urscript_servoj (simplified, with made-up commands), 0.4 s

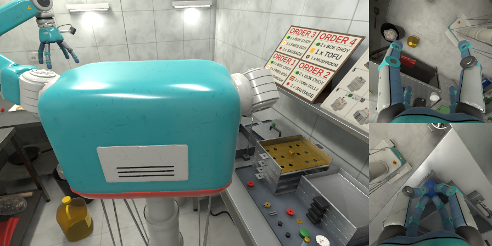R joints 52 23 -53 45 57 -75 106, 548 -240 61, 0 -2 -100, 20 -98 2, 15, tips 0 -14 123, 18 0 125, 0 14 123, -14 0 123. L joints 85 88 -54 99 -70 112 -54, 394 416 537, 0 0 -100, 0 -100 0, 126, tips 0 73 123, 73 0 123, 0 -73 123, -73 0 123. Torso joints 658. Base. Camera -473 -88 746, 86 0 -52, -2 -100 -2
right: servoj([0.9119, 0.3937, -0.9227, 0.7876, 0.9891, -1.3115, 1.8421])
right: rq_move(224)
right: set_thumb([0.000, -0.014, 0.123])
right: set_index([0.018, 0.000, 0.125])
right: set_middle([0.000, 0.014, 0.123])
right: set_ring([-0.014, 0.000, 0.123])
left: servoj([1.4803, 1.5377, -0.9413, 1.7325, -1.2267, 1.9487, -0.9423])
left: rq_move(0)
left: set_thumb([0.000, 0.073, 0.123])
left: set_index([0.073, 0.000, 0.123])
left: set_middle([0.000, -0.073, 0.123])
left: set_ring([-0.073, 0.000, 0.123])
set_torso([0.658])
set_base([0.000, 0.000, 0.0000])

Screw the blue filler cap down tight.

right: servoj([0.8749, 0.3488, -0.8039, 0.7612, 0.8820, -1.3240, 2.5633])
right: rq_move(223)
right: set_index([0.013, 0.000, 0.122])
right: set_middle([0.000, 0.015, 0.123])
right: set_ring([-0.012, 0.000, 0.123])
left: servoj([1.4814, 1.5312, -0.9432, 1.7243, -1.2304, 1.9506, -0.9447])
set_base([0.000, 0.000, 0.0004])
